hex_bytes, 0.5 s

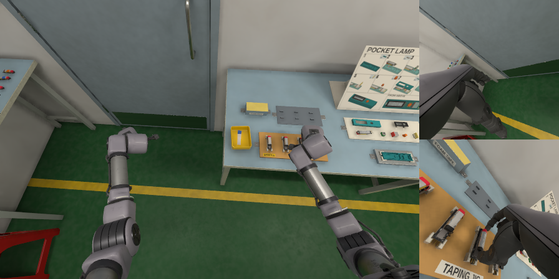R 435 779 349, 30 95 -1, 18 -4 98, 31, tips 14 12 124, 23 72 126, 5 44 66, -12 41 59, -27 38 54. L -356 811 357, -20 98 -3, 60 10 -79, 96, tips 15 12 123, 26 -105 124, 5 -106 125, -16 -106 122, -40 -102 103. Base. Camera 1644, 0 91 42, 100 0 0

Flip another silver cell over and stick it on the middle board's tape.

82A7F57F07903F27FDD51800800800800800800800800800800800800800800800800800800800800800000800800800800800800800800800800800800800800800800800800
